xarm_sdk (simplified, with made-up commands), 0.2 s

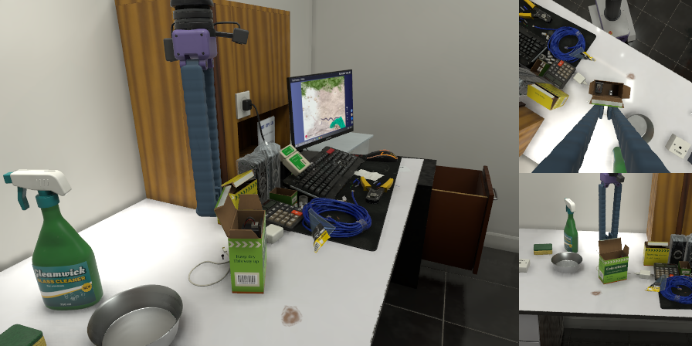R 908 -303 172, 0 0 -100, 35 94 0, 11. Camera 981 312 449, -26 -90 -34, -96 28 -3
arm.set_servo_cartesian([908.4, -303.3, 172.4, -179.8, 0.0, 159.3])
arm.set_gripper_position(49)

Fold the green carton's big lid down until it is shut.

arm.set_servo_cartesian([883.2, -293.5, 179.5, -179.8, -0.1, 159.4])
